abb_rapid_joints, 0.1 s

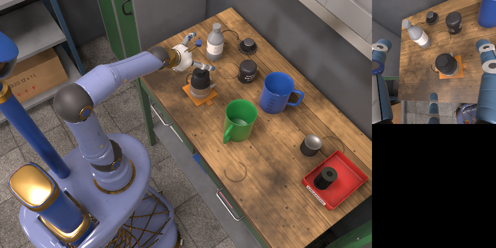R joints -1 -9 0 125 -1 16 150, 538 8 1156, 74 1 -67, -57 -52 -64, 142, tips 0 -82 146, 71 41 147, -71 41 147. Torso joints 536. Base. Camera -143 -529 2178, 38 32 -87, 64 -77 0
MoveAbsJ [-1.3,-8.8,-0.2,125.0,-1.0,15.7,150.2], vmax, fine, tool0;
g_MoveTo 142.1;
Set_thumb [0.0,-82.5,146.1];
Set_index [70.9,41.2,146.9];
Set_middle [-71.2,40.8,146.8];
Set_torso [536.3];
Set_base [0.0,0.0,0.0];

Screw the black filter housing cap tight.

Stop;
